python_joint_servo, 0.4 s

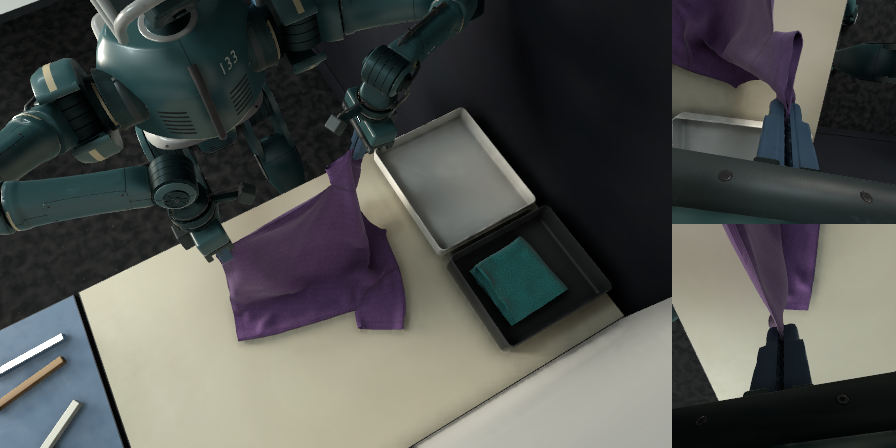R joints 128 34 -108 119 -71 75 -14, 385 -94 1006, 19 4 -98, 98 6 19, 3. L joints 106 67 -81 128 117 -94 -28, 319 211 1010, -4 -21 -98, -100 6 2, 3. Torso joints 318. Base. Camera 747 -44 1807, -36 17 -92, 47 88 -2
right.servo_j([2.242, 0.596, -1.890, 2.084, -1.234, 1.318, -0.247])
right.gripper.move(0.003)
left.servo_j([1.843, 1.165, -1.413, 2.236, 2.037, -1.646, -0.488])
left.gripper.move(0.003)
torso.move(0.318)
base.move(0.000, 0.000, 0.000)

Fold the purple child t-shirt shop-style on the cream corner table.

right.servo_j([2.266, 0.605, -1.913, 2.142, -1.220, 1.294, -0.173])
right.gripper.move(0.000)
left.servo_j([1.837, 1.141, -1.453, 2.259, 2.040, -1.648, -0.472])
left.gripper.move(0.000)
torso.move(0.317)
